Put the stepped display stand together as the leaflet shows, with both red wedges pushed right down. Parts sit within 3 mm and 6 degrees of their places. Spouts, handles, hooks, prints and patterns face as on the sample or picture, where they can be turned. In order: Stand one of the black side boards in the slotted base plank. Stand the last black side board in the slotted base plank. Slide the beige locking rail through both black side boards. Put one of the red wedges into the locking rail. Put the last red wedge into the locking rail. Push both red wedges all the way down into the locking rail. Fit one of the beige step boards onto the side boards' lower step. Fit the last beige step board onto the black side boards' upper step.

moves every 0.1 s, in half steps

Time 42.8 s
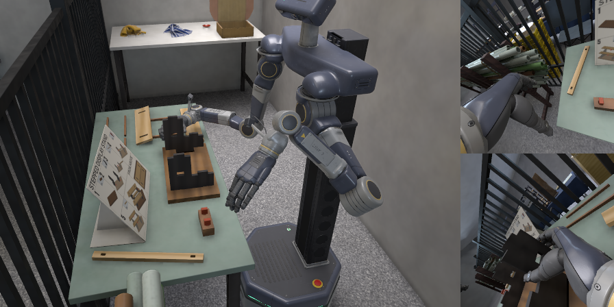C533 R439695599515495401401500485079t514500626i521594626m504595627r487595622l472596607e525699617 L508664454487599500567509574096t515512623i521394624m504394625r487393622l472396602e591663451

R501510502502502499500
R501512502
R503514500
R503516500t503541497r500492501
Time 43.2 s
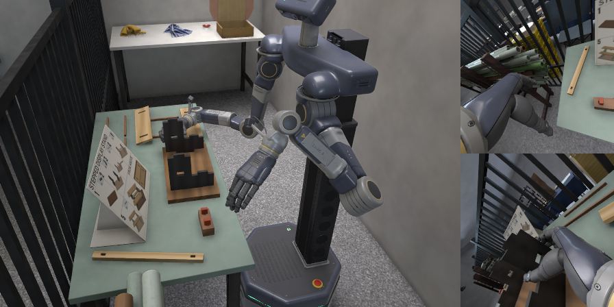C533 R439698599514496401401501486079t515500626i521594626m504595627r487595622l472596607e525699617 L508664454487599500567509574096t515512623i521394624m504394625r487393622l472396602e591663451

R501516502
R501512502
R501506502
R503502500
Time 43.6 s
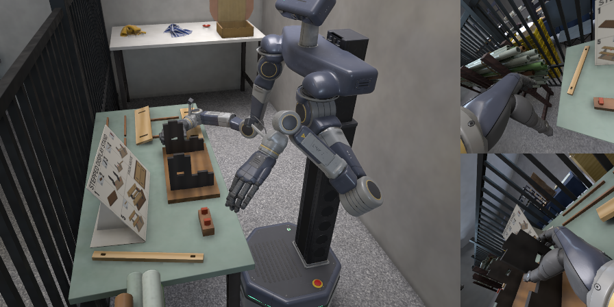C533 R439700599514496401401501486079t515500626i521594626m504595627r487595622l472596607e525699617 L508664453487599500567509574096t515512623i521394624m504394625r487393622l472396602e591663451

Rr500494501
hold
hold
R501500502t501521501i500488501m500496500r500497500 L490506501500496500500t500492501i500508501m500508500r500509500l500506503
R501498502t499500500i499500500m500499500r500500499 L479516500500492500500t500489501i500512501m500512500r500512500l500509505
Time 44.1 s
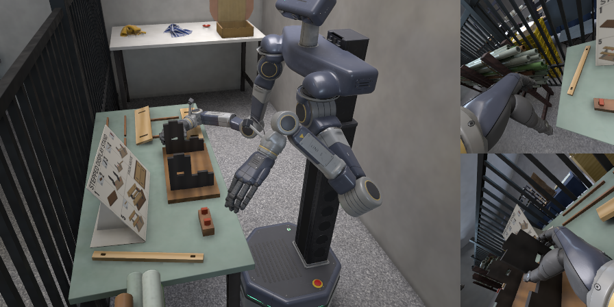C533 R439700599514496401401501486080t515500626i521594626m504595627r487595623l472596607e525699617 L507665453487599500565509575094t515508624i521399625m504398625r488398622l472399604e590663451

Rt500499500i500501500m500502500r500501500l500501499 L459532499500488497500t500489501i500513501m500512500r500512500
Rt500498500i500503500m500503500r500503500l500503499 L441544499500482497500t500488500i500511500m500512500r500512500l501506503
R500498506t501498500i500503500m500504500l500504498 L428552499500478497500t500488500i500511500m500512500r500512500l501508503e425502484
R498498513t501495499i500506499m500507500r500507500l500507497 L422556499500476497500t500488500i500511500m500512500r500512500l501510502e417502487
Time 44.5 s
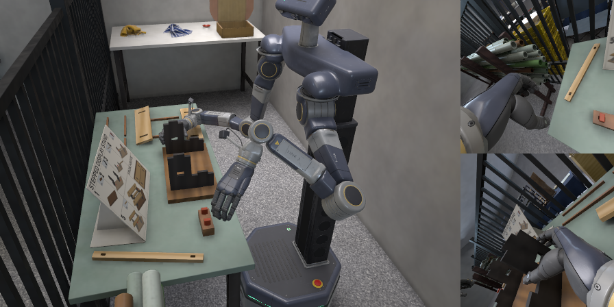C533 R439700599514496401401501486088t515496625i521598626m504599627r487598622l472599605e525699617 L493675453490599499554507584064t515493624i521415626m504414625r488414622l473409608e578664448

R497498521t501492498i500506498m500507499r500508500l500506497 L421560498500474497500t500488500i500511500m500512500r500511500l500511501e414506496
R497498530i500505498m500506499r500507499 L419560499500474497500t500490500i500504500m500502500r500505500l500508500e410508504
R496496532i500504499 L419560499499474496500t500499500i500502500m500502500r500502500l500502500e410506510
R497496530 L419560499500474497500t500501500i500502500m500501500r500502500l500503500e413506515
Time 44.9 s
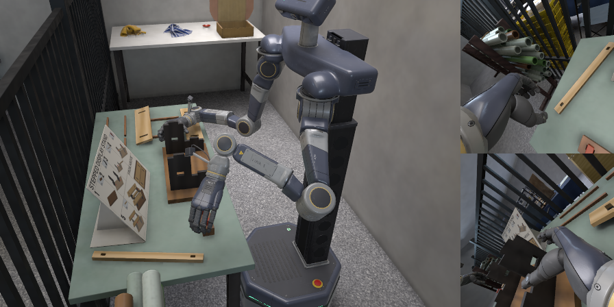C533 R438700604514496401401501486096t515489623i521604624m504605626r487606622l472604602e522698619 L477687452493600497539505592048t515483624i521421626m504420625r488421622l473418609e559666448

R497498524 L419560496500474497500t501486498i500511499m500507499l500503500e414504520
R499498517t500499500 L419560496500474497500t500498500i500502500m500503500e412502527
L419558496500474497500t500489498i500505499m500504499e411498532
L421556498502474499500t499506500i500496500m500499500e414494538
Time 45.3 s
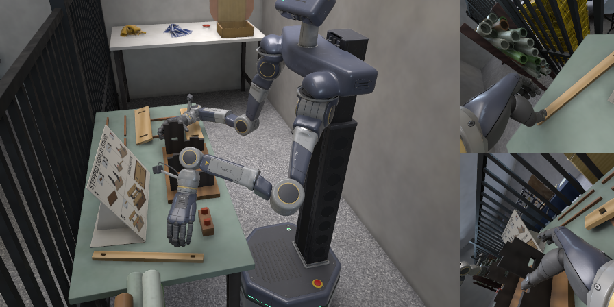C533 R437700608514496401401501486096t515488623i521606624m504606626r487606622l472604602e520697620 L457703451497600497518504598035t515477624i521427625m504425625r488423622l473421609e540666454

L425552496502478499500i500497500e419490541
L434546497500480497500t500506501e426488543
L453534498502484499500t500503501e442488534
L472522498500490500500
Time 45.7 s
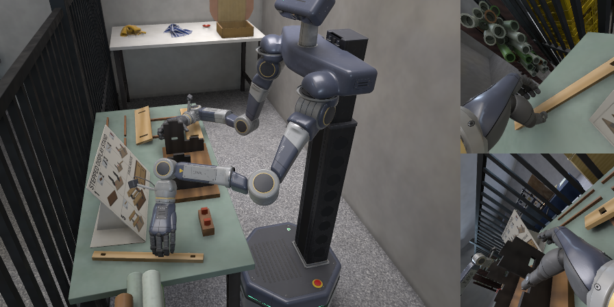C533 R437700608514496401401501486096t515488623i521606624m504606626r487606622l472604602e520697620 L445712451500600497504503600044t515483624i521424625m504424625r488423622l473421609e524664462

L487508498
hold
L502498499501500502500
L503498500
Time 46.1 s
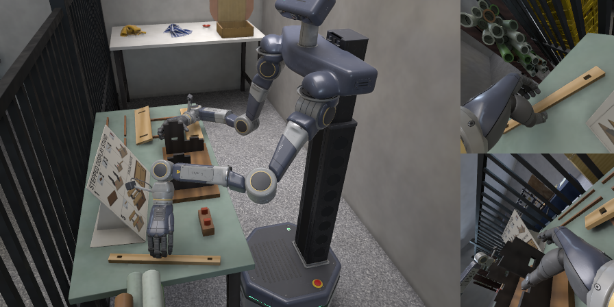C533 R437700608514496401401501486096t515488623i521606624m504606626r487606622l472604602e520697620 L443713451500600497503503600044t515483625i521424625m504424625r488423622l473421609e522663463

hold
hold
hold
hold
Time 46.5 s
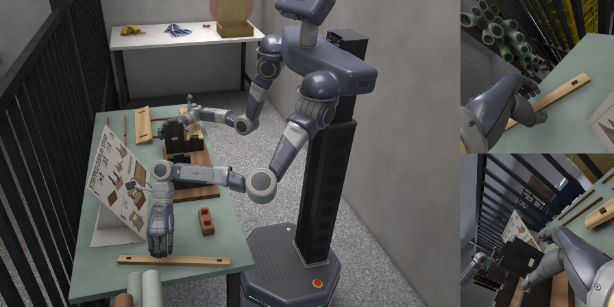C533 R437700608514496401401501486096t515488623i521606624m504606626r487606622l472604602e520697620 L443713451500600497504503600044t515483625i521424625m504424625r488423622l473421609e522663463

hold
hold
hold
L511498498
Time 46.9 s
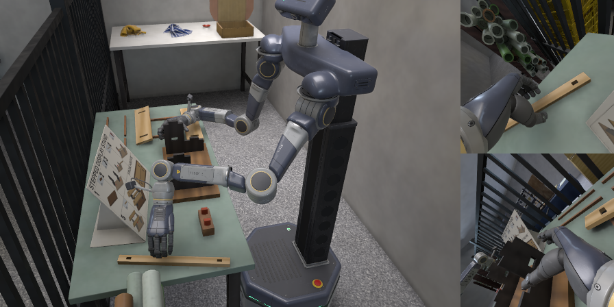C533 R437700608514496401401501486096t515488623i521606624m504606626r487606622l472604602e520697620 L443713451500600497504503600044t515483625i521424625m504424625r488423622l473421609e522663463

L526498496
L547498490
L563500487
L570500486
